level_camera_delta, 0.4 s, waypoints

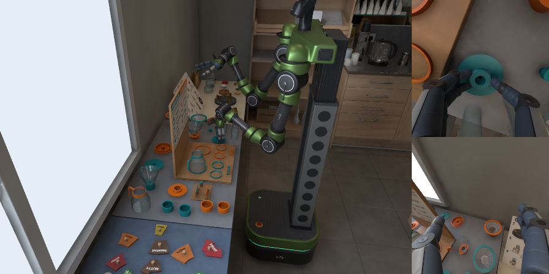R -38 678 1915, -91 34 -25, -27 0 96, 126, tips 0 -75 146, 12 74 147, -12 74 147. L 77 1048 1718, 0 100 0, -26 0 96, 31, tips 0 25 145, 12 -24 146, -12 -21 146. Base. Camera 1075, 0 52 85, 100 1 0

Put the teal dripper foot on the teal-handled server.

R500500500t500500500 L485449451500489500485t500488497i500508498m500510497 B500500500
